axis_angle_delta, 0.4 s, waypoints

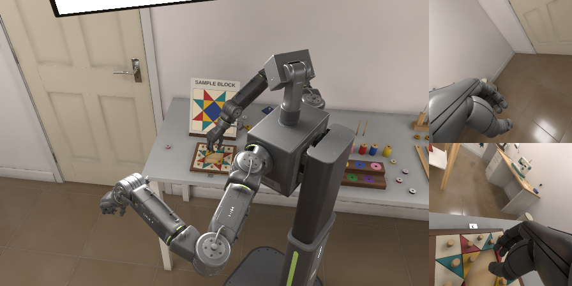R 423 -68 79, 0 1 -100, 30 95 1, 17, tips 13 25 105, 20 54 105, 5 54 105, -8 34 55, -18 33 50. L 360 520 247, 1 0 -100, -98 -21 0, 17, tips 13 -25 104, 20 -54 105, 5 -54 105, -8 -33 56, -18 -33 50. Base. Camera -379 920 1200, 48 -59 -65, -78 -63 -1

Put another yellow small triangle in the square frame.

right position: -2.5 -14.1 1.5; rotation: 0.00 0.00 -1.00 29.5; gripper: 1.7; thumb: 0.0 0.0 0.0; index: 0.0 0.0 0.0; ring: 0.0 0.0 0.0; little: 0.0 0.0 0.0
left position: 0.0 0.0 0.1; rotation: 0.99 -0.10 0.04 0.1; thumb: 0.0 0.1 0.0; index: 0.0 -0.1 0.0; middle: 0.0 0.0 0.0; ring: 0.0 0.0 0.0; little: 0.0 0.0 0.0
base: 0.0 0.0 0.0
